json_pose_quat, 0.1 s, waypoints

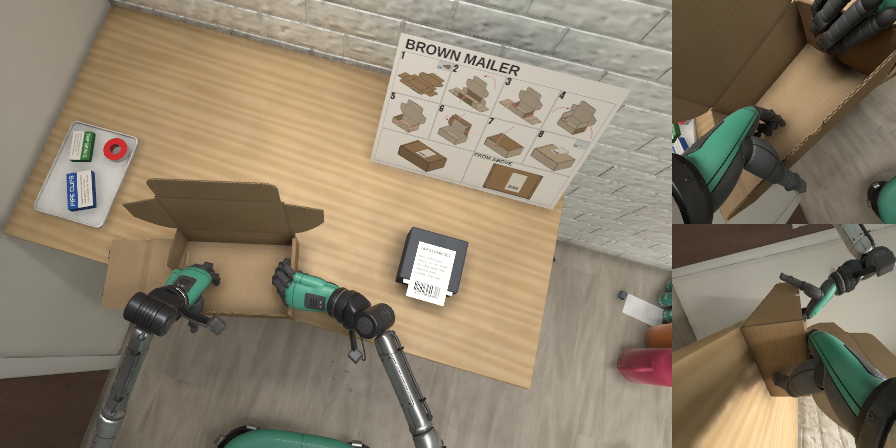R 640 44 888, 60 37 -71, -27 93 25, 11, tips 18 36 124, 21 63 124, 4 61 124, -13 63 121, -27 64 109. L 558 219 881, -28 3 -96, -95 10 29, 93, tips 16 9 124, 22 -97 126, 4 -101 124, -12 -94 122, -27 -94 108. Base. Camera 504 -62 1874, 25 4 -97, 15 -99 0
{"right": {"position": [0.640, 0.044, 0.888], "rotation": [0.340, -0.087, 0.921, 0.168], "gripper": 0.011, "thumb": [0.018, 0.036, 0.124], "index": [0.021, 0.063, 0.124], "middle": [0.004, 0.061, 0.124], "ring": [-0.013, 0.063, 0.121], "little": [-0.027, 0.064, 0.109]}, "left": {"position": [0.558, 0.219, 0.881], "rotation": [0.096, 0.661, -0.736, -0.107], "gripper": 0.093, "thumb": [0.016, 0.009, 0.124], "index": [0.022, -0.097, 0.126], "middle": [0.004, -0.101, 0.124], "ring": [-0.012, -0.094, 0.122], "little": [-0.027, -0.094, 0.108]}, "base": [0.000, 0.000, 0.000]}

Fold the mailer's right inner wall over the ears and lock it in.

{"right": {"position": [0.640, 0.040, 0.874], "rotation": [0.344, -0.098, 0.917, 0.176], "gripper": 0.000, "thumb": [0.012, 0.049, 0.120], "index": [0.021, 0.061, 0.124], "middle": [0.005, 0.057, 0.122], "ring": [-0.013, 0.062, 0.121], "little": [-0.027, 0.063, 0.109]}, "left": {"position": [0.556, 0.220, 0.873], "rotation": [0.109, 0.660, -0.733, -0.121], "gripper": 0.091, "thumb": [0.015, 0.007, 0.124], "index": [0.021, -0.098, 0.125], "middle": [0.004, -0.100, 0.125], "little": [-0.028, -0.095, 0.107]}, "base": [0.000, 0.000, -0.001]}
